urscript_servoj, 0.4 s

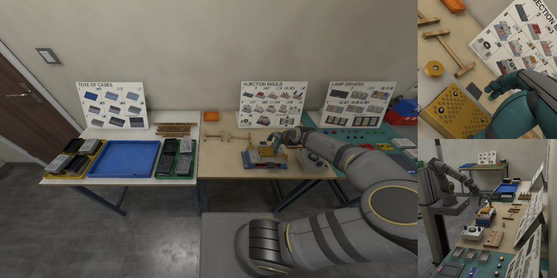R joints -79 -30 -99 119 -30 24 -6, 457 -157 136, 0 0 -100, 100 -1 0, 74, tips 13 -3 105, 20 83 105, 5 84 105. Torso joints 554. Base. Head 0 48. Camera 18 158 675, 67 0 -74, 0 -100 0
servoj([-1.3778, -0.5162, -1.7225, 2.0777, -0.5195, 0.4177, -0.1006])
rq_move(20)
set_thumb([0.013, -0.003, 0.105])
set_index([0.020, 0.083, 0.105])
set_middle([0.005, 0.084, 0.105])
set_torso([0.554])
set_base([0.000, 0.000, 0.0000])
set_head([0.0004, 0.8375])

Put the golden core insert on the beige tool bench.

servoj([-1.3922, -0.5199, -1.7454, 2.0831, -0.5292, 0.4012, -0.0999])
rq_move(28)
set_thumb([0.013, -0.003, 0.104])
set_index([0.020, 0.081, 0.105])
set_middle([0.005, 0.082, 0.105])
set_head([0.0023, 0.8393])
